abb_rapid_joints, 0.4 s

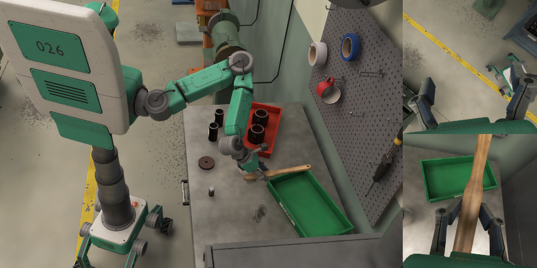R joints 116 43 -92 133 -48 79 -117, -28 -763 274, 16 -68 -71, -96 -27 4, 29. L joints 166 -6 -25 143 79 -28 69, 370 352 332, 41 -14 -90, -30 -95 1, 116. Torso joints 460. Base. Camera -1051 -792 1494, 67 20 -71, 31 -95 2
T_ROB_R: MoveAbsJ [115.7,43.3,-91.6,133.4,-47.6,79.3,-117.0], vmax, fine, tool0;
T_ROB_R: g_MoveTo 29.4;
T_ROB_L: MoveAbsJ [166.1,-5.6,-24.8,142.7,79.2,-27.6,68.7], vmax, fine, tool0;
T_ROB_L: g_MoveTo 116.0;
Set_torso [460.4];
Set_base [0.0,0.0,0.0];

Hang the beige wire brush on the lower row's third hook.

T_ROB_R: MoveAbsJ [115.5,37.2,-95.3,125.6,-49.5,81.0,-115.6], vmax, fine, tool0;
T_ROB_R: g_MoveTo 0.0;
T_ROB_L: MoveAbsJ [166.2,-5.6,-24.8,142.7,79.2,-27.6,68.6], vmax, fine, tool0;
Set_base [-0.1,0.1,0.0];
